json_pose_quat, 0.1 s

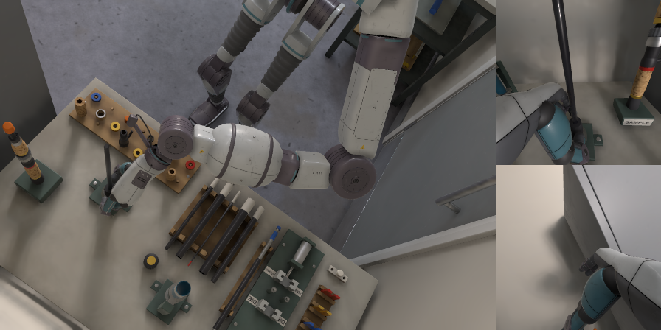R 586 -191 1483, 54 72 -43, 84 -48 25, 119, tips 21 -14 152, 30 130 154, 6 130 155. L 721 31 791, 23 -40 -89, -90 -43 -4, 22, tips 24 -28 134, 25 -87 135, 8 -54 91. Camera 930 294 1957, -41 -4 -91, -62 74 25
{"right": {"position": [0.586, -0.191, 1.483], "rotation": [0.170, -0.694, -0.481, -0.508], "gripper": 0.119, "thumb": [0.021, -0.014, 0.152], "index": [0.030, 0.130, 0.154], "middle": [0.006, 0.130, 0.155]}, "left": {"position": [0.721, 0.031, 0.791], "rotation": [0.109, 0.820, -0.521, 0.209], "gripper": 0.022, "thumb": [0.024, -0.028, 0.134], "index": [0.025, -0.087, 0.135], "middle": [0.008, -0.054, 0.091]}}

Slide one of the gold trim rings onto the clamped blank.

{"right": {"position": [0.585, -0.191, 1.483]}, "left": {"position": [0.716, 0.041, 0.796], "middle": [0.009, -0.055, 0.092]}}
